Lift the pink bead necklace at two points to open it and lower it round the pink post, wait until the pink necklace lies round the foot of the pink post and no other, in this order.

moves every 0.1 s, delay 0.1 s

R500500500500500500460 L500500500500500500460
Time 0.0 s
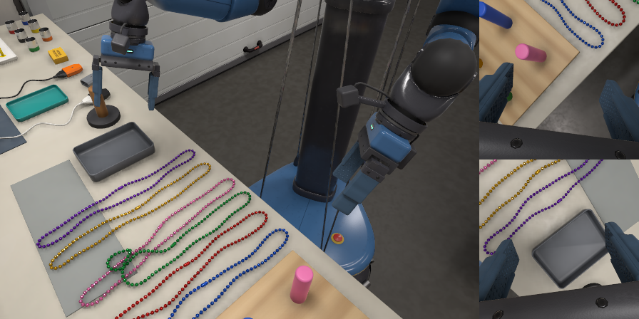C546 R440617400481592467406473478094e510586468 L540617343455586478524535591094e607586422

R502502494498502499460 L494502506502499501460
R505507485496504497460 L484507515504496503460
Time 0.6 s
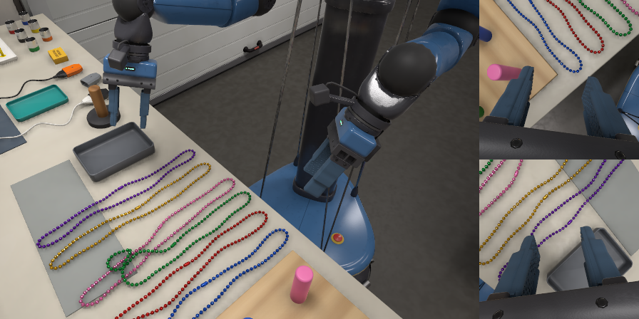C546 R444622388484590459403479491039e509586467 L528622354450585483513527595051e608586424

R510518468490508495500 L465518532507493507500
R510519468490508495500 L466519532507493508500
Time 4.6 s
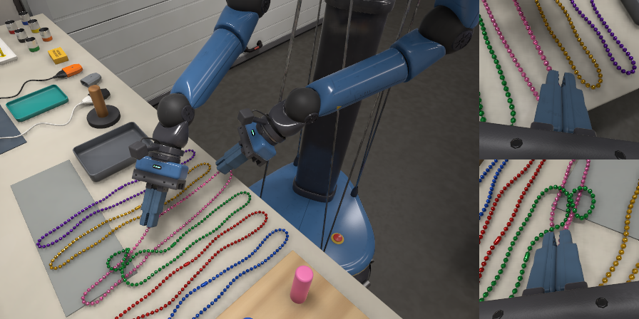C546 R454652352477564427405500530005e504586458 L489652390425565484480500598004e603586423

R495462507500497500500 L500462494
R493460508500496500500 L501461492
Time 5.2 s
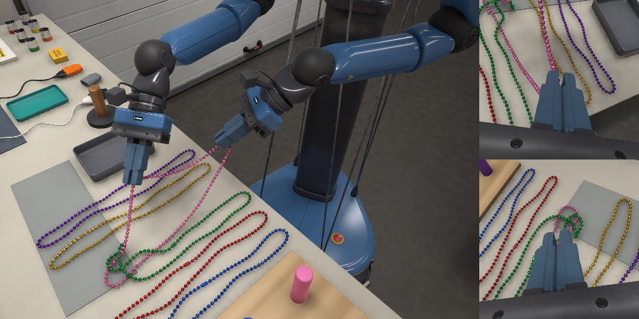C546 R450626358483564425402500522005e508586465 L489626384425565484480500598004e607586424

R495460512500495500500 L498460490
R497461514500494500500 L499461490
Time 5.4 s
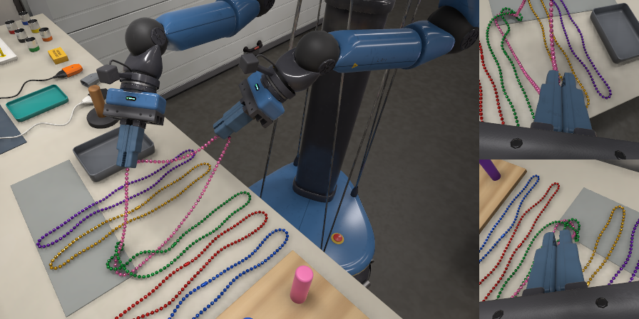C546 R448617360486564425402500518005e508586465 L489617382425564484480500598004e606586424

R499462516500494500500 L500462491
R501464518500494500500 L500463492
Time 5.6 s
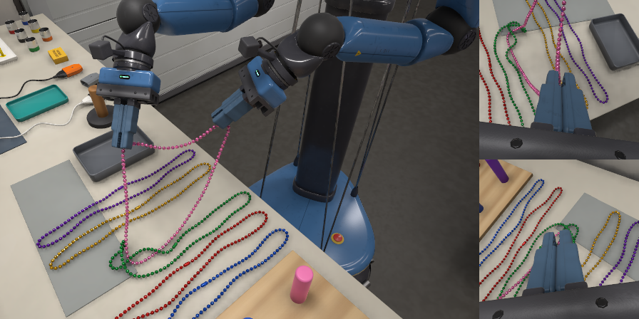C546 R448607365490564424401500512005e508586466 L489607380425564484480500598004e603586422

R503467519500494500500 L501467494
R504471518500494499500 L501472495
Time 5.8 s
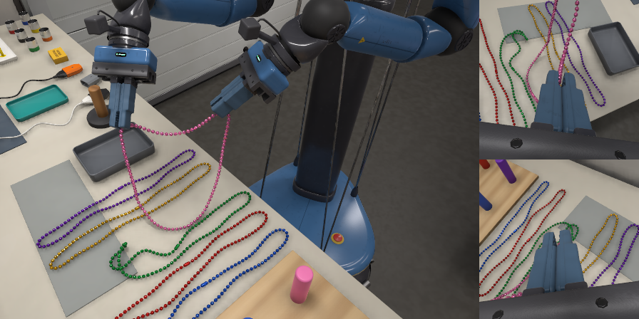C546 R449599369494564424400499508005e508586466 L489599378425564484480500598004e601586421

R505476516500495499500 L501475496
R504481513500496500500 L501480496
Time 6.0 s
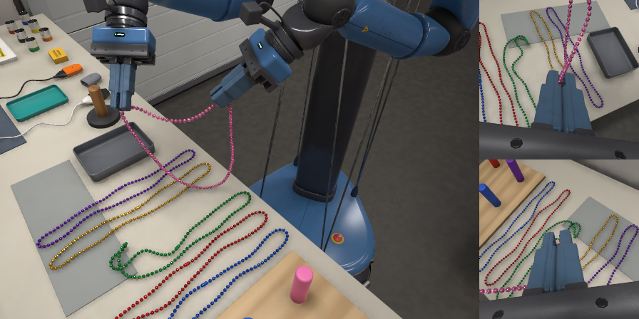C546 R449595372496564424400500505005e508586466 L489595377425564484480500598004e600586421

R502489507500497500500 L500489498
R501496502
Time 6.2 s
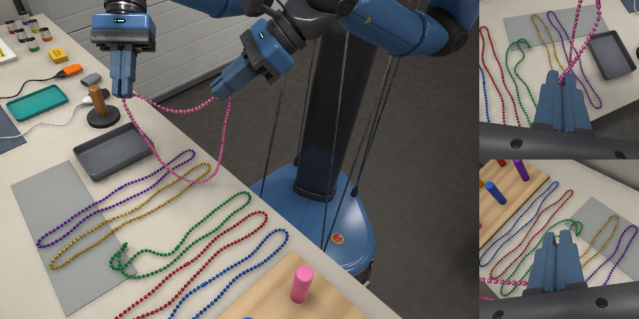C546 R450591375498564424400500502005e508586466 L489591377425564484479500598004e599586420

hold
L500500500
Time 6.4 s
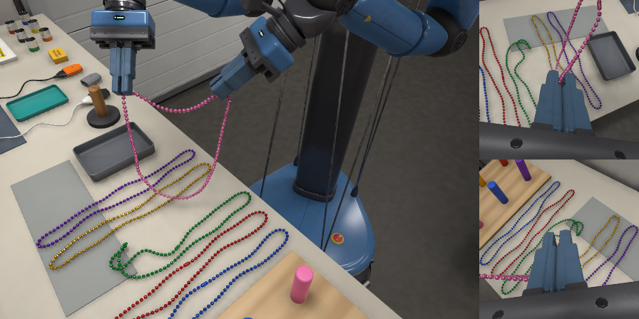C546 R450591375499564424400500501005e507586466 L489591377425564484480500598004e598586419

hold
R500500500
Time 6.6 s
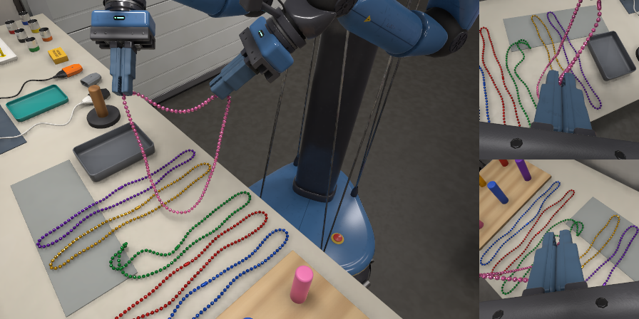C546 R450591375499564424400500501005e507586466 L489591377425564484480500598004e598586419

hold
hold
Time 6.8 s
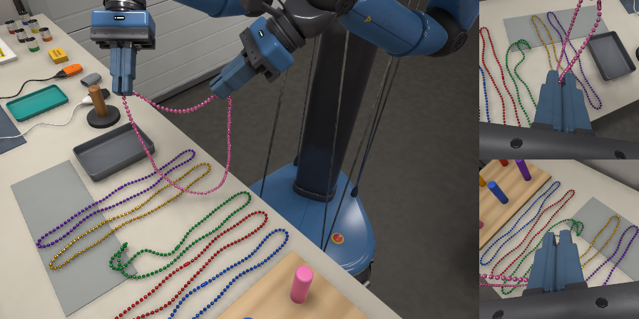C546 R450591375499564424400500501005e507586466 L489591377425564484480500598004e598586419

R503495496 L503495494
R508489491499499500500 L508489485
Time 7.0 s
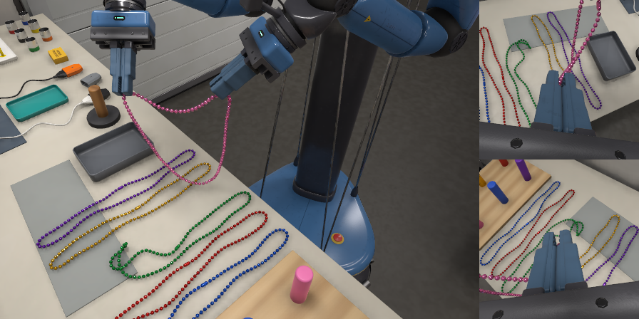C546 R451590374499564423400500501005e507586465 L490590376425564484480500598004e598586419

R512485487 L511485478
R514483484500498500500 L513483475500500501500
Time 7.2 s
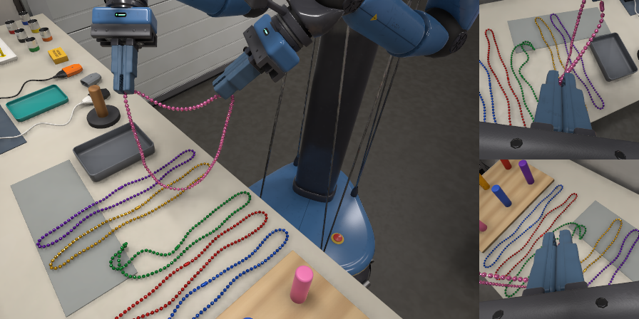C546 R453588372500564423400500501005e507586465 L492588372425564484480500598004e597586418

R516480481500498500500 L514479471
R518476480499498500500 L516477467
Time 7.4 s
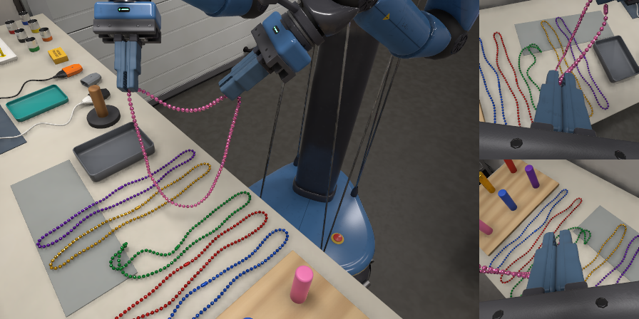C546 R457583367501564423400500499005e504586462 L495582365424564484480500598004e595585415

R520475479499497500500 L517476465500500500500
R520475478499497500500 L517475464
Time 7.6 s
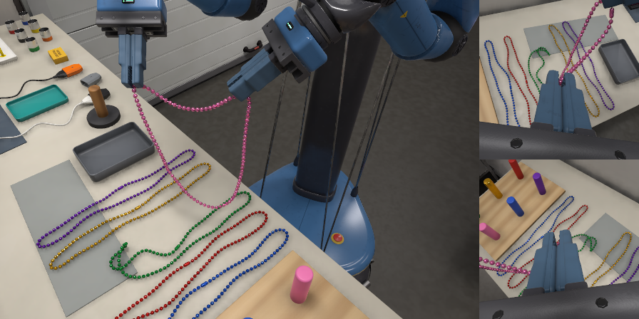C546 R461577363502563423400500497005e502586458 L499577357424563485480500598004e593584411

R521474477499497500500 L517474463500500501500
R521475477 L517475463
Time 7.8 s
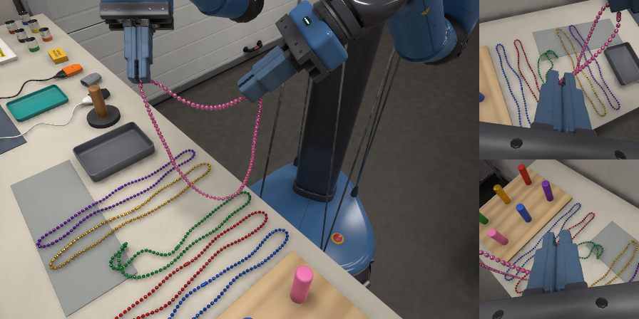C546 R465573359503563422400500496005e501585456 L502573351424563485480500598004e592583408

R522477476499498499500 L517477462
R523479476499497499500 L517480462499500500500
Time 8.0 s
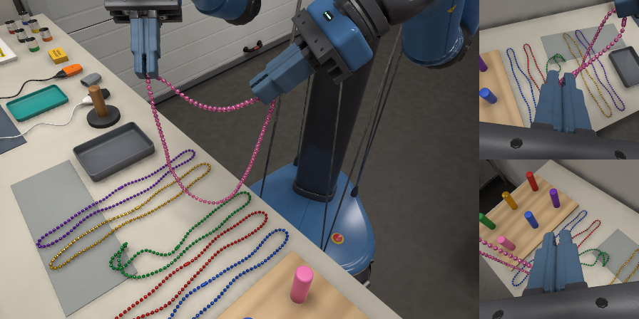C546 R471566352505563422400500494005e498584448 L507566340424563485480499598004e589580399

R524483475499497500500 L517484461499500501500
R525487474499497500500 L518487460
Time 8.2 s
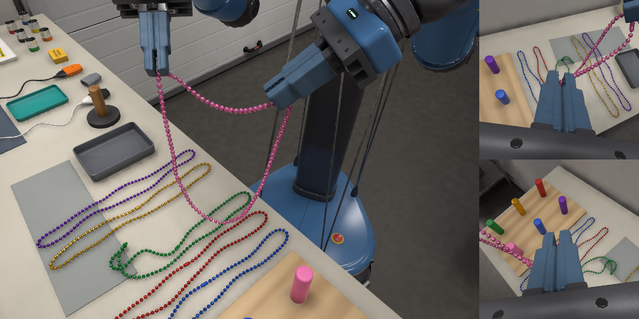C546 R474563348506562422400500492005e498583446 L510563334423562484480500598004e588579395

R526491474499497500500 L519491459
R527494473499497500500 L518494458
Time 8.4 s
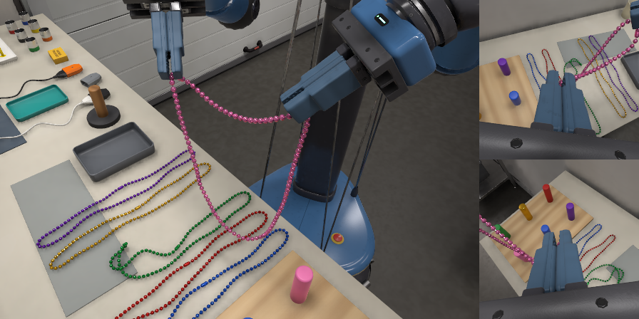C546 R480561342508562422401500490005e498582441 L514561325423562485480500598004e588577389

R528496471499497500500 L518497457500499501500
R528499471499497500500 L519499457
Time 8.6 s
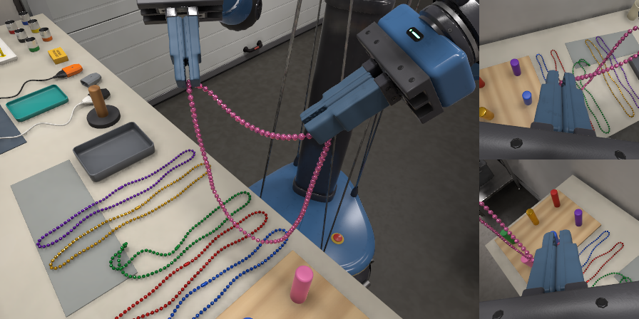C546 R486560336510562422401500488005e498580437 L518560316423562485480500598004e589574383

R527501472499497500500 L518501459499500501500
R526504475499497500500 L516504462
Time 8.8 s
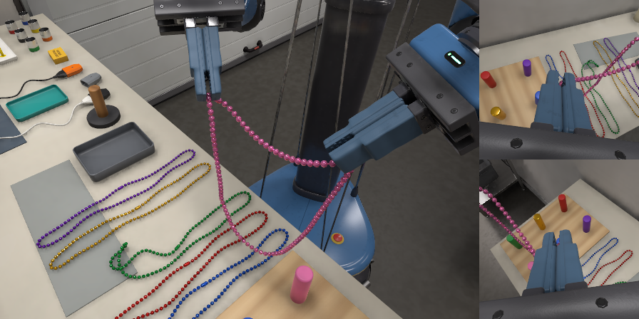C546 R492560329512561422401500485005e500579433 L522560306422561484480500598004e590571378

R522509479 L513509468
R517514482500498500500 L510514474
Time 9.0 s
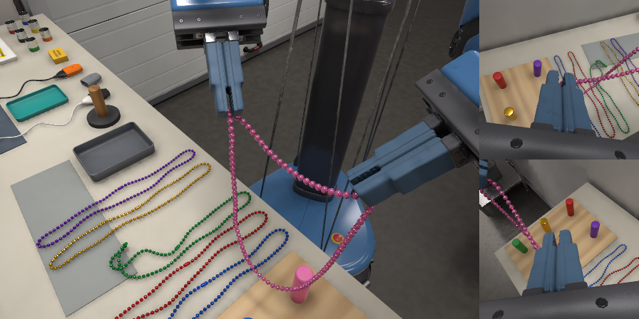C546 R499562323513561422401500483005e502578429 L526562296422561485480500598004e592567371

R513519487 L507519480
R508524491500499500500 L504524487
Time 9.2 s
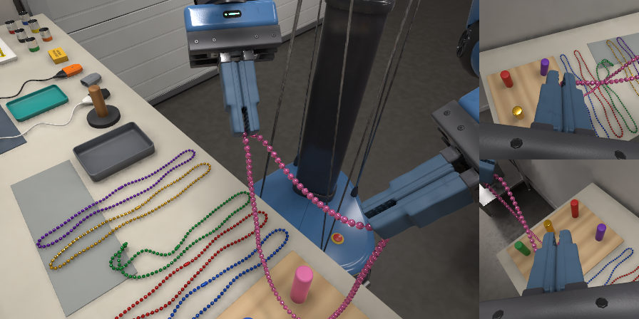C546 R502566319514561422402500482005e504578429 L527566291422561484480500598004e593566370

R504529495 L502529493500499499500
R501533499 L500533497
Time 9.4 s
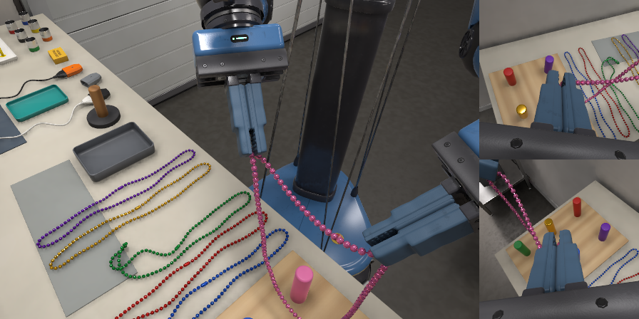C546 R503573318515561422402500481005e504579431 L528573289422561484480500598004e593567370

R500536502501500500500 L500535500500500499500
R500536503 L501536502
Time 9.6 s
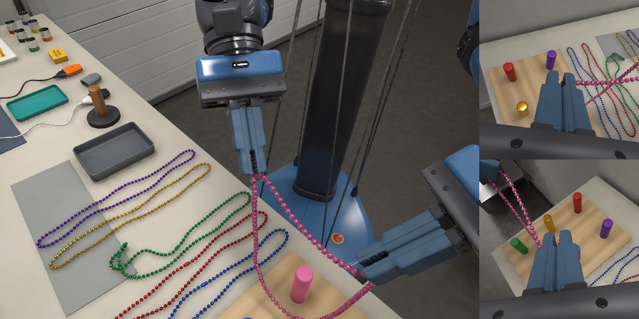C546 R503581318515562423402500481005e505580434 L528581289423562484480500598004e594568372

R500536504 L503536502500500499500
R501536506501500500500 L504536503
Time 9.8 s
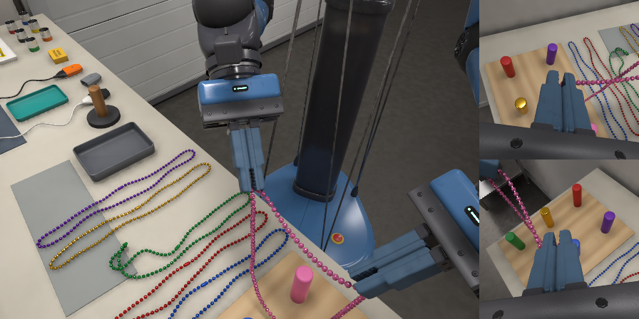C546 R503589319515562423402500481005e505581438 L528589290423562484480500598004e595570374

R502535508 L506535503500500499500
R504534509 L508535504
